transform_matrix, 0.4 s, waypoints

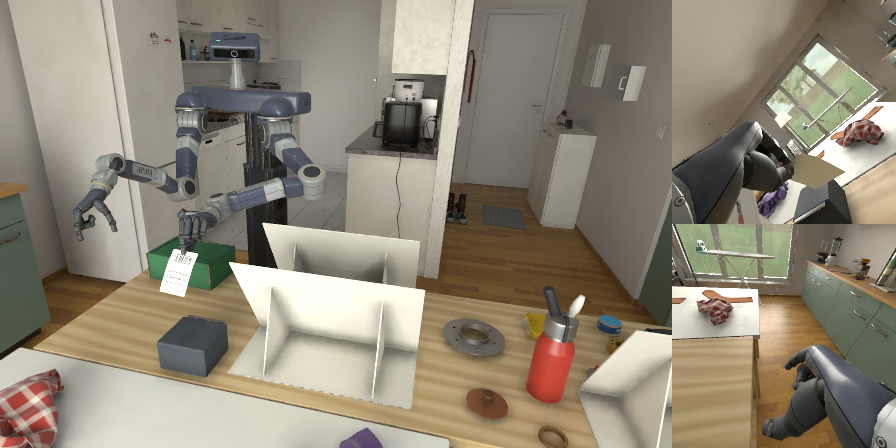R 655 -43 170, 11 49 -87, 97 -22 0, 55, tips 15 -1 124, 15 95 125, 6 44 74, -10 40 66, -21 39 60. L 661 342 206, 68 37 -63, -63 -15 -76, 0, tips 15 -41 124, 17 -52 125, 6 -45 67, -10 -41 59, -21 -41 53. Base. Camera 1362 1159 687, -82 -44 -36, -48 88 3
right matrix: 0.194 0.975 0.112 0.655 0.844 -0.224 0.486 -0.043 0.499 0.000 -0.867 0.170; gripper: 0.055; thumb: 0.015 -0.001 0.124; index: 0.015 0.095 0.125; middle: 0.006 0.044 0.074; ring: -0.010 0.040 0.066; little: -0.021 0.039 0.060
left matrix: 0.381 -0.631 0.676 0.661 -0.915 -0.150 0.375 0.342 -0.135 -0.761 -0.634 0.206; gripper: 0.000; thumb: 0.015 -0.041 0.124; index: 0.017 -0.052 0.125; middle: 0.006 -0.045 0.067; ring: -0.010 -0.041 0.059; little: -0.021 -0.041 0.053
base: 0.000 0.000 0.000

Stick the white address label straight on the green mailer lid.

right matrix: 0.195 0.975 0.111 0.655 0.844 -0.224 0.486 -0.042 0.499 -0.001 -0.867 0.170; gripper: 0.056; index: 0.015 0.094 0.125
left matrix: 0.336 -0.594 0.731 0.645 -0.936 -0.127 0.327 0.248 -0.102 -0.794 -0.599 0.218; thumb: 0.015 -0.045 0.122; index: 0.017 -0.047 0.123
